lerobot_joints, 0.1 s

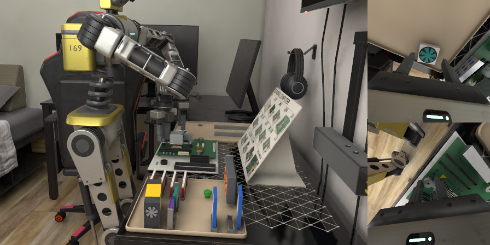R joints 61 -2 -109 102 58 -80 -30, 222 76 815, 0 0 -100, 63 78 0, 29. L joints 79 69 -126 122 -123 55 -101, 280 291 814, 0 -1 -100, 24 -97 1, 67. Torso joints 477. Base. Camera 392 -1267 1228, -6 97 -25, 100 7 2
{"right_j1.pos": 61.3, "right_j2.pos": -1.8, "right_j3.pos": -108.9, "right_j4.pos": 101.7, "right_j5.pos": 57.8, "right_j6.pos": -80.4, "right_j7.pos": -30.1, "right_grip.pos": 27, "left_j1.pos": 78.8, "left_j2.pos": 68.9, "left_j3.pos": -125.6, "left_j4.pos": 122.4, "left_j5.pos": -122.6, "left_j6.pos": 55.0, "left_j7.pos": -100.8, "left_grip.pos": 61, "t1.pos": 476.8, "forward.pos": 0.0, "left.pos": 0.0, "turn_left.pos": 0.0}

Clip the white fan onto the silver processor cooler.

{"right_j1.pos": 65.4, "right_j2.pos": -3.4, "right_j3.pos": -112.4, "right_j4.pos": 101.8, "right_j5.pos": 60.9, "right_j6.pos": -76.6, "right_j7.pos": -54.2, "right_grip.pos": 27, "left_j1.pos": 78.8, "left_j2.pos": 68.9, "left_j3.pos": -125.6, "left_j4.pos": 122.3, "left_j5.pos": -122.6, "left_j6.pos": 54.9, "left_j7.pos": -100.9, "left_grip.pos": 61, "t1.pos": 476.8, "forward.pos": 0.1, "left.pos": -0.2, "turn_left.pos": 0.0}
